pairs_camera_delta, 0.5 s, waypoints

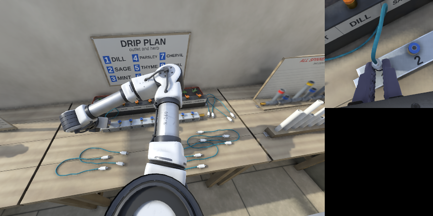R -297 76 639, 6 14 99, 99 8 -8, 12. Base. Head -9 46. Camera 575, 0 -69 -72

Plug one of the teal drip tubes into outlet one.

position x=+0 y=-1 z=-1 rotation rx=-2.3 ry=-0.2 rz=+0.0 grip=-12 | base forward=+0 left=+0 turn_left=+0.0
